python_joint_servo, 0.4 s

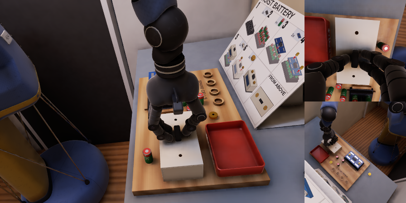R joints 9 121 -24 114 -64 22 -40, 471 -729 111, 0 0 -100, -87 49 0, 23, tips 0 -24 177, 15 22 178, -15 22 178. Torso joints 539. Base. Camera 287 -1038 515, 30 71 -64, 86 -50 -15
arm.servo_j([0.155, 2.114, -0.427, 1.996, -1.123, 0.379, -0.705])
arm.gripper.move(0.023)
arm.move_thumb(0.000, -0.024, 0.177)
arm.move_index(0.015, 0.022, 0.178)
arm.move_middle(-0.015, 0.022, 0.178)
torso.move(0.539)
base.move(0.000, 0.000, 0.000)

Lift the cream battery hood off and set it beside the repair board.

arm.servo_j([0.160, 2.130, -0.408, 1.998, -1.136, 0.402, -0.701])
arm.gripper.move(0.028)
arm.move_thumb(0.000, -0.026, 0.177)
arm.move_index(0.015, 0.025, 0.178)
arm.move_middle(-0.015, 0.026, 0.178)
